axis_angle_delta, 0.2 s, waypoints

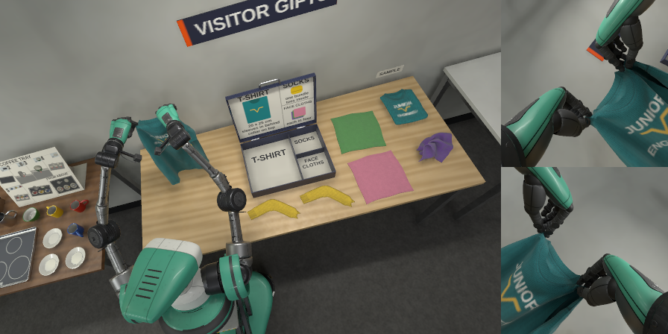R 709 -89 1368, 69 3 -72, 65 41 64, 0, tips 15 38 124, 22 52 126, 3 53 126, -12 47 122, -27 48 109. L 704 65 1370, 70 -2 -71, -64 42 -64, 0, tips 14 -43 124, 23 -54 127, 4 -46 124, -12 -47 122, -28 -49 110. Base. Camera -130 -421 2270, 48 4 -87, -20 -97 -16

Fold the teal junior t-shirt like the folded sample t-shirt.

right position: 3.9 0.3 -2.2; rotation: -0.10 -0.99 0.00 1.8; thumb: 0.4 3.1 -1.5; index: -0.3 -1.9 -0.9; middle: 0.1 -1.1 -0.6; ring: 0.0 0.1 0.0; little: 0.0 0.1 0.0
left position: 3.8 0.3 -2.3; rotation: 0.00 -1.00 0.00 3.5; thumb: 0.5 -2.9 -1.5; index: -0.4 2.3 -1.0; middle: 0.1 0.6 -0.3; ring: 0.0 0.0 0.0; little: 0.0 -0.1 0.0
base: 0.0 0.0 0.0
